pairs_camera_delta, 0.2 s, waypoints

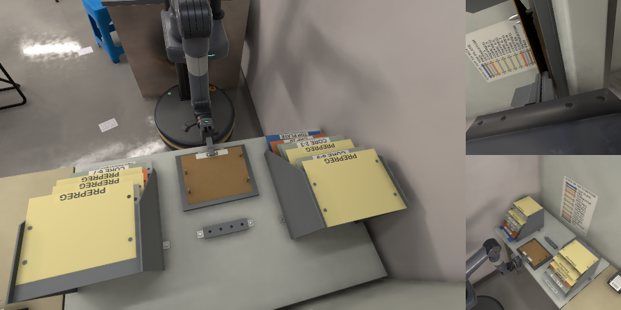R -79 -6 854, 23 91 -34, -11 37 92, 1. Base. Camera 798, 8 -45 -89

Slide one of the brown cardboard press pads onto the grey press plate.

position x=-1 y=-5 z=+3 rotation rx=+0.1 ry=+0.1 rz=+0.1 grip=+10 | base forward=+0 left=+0 turn_left=+0.0
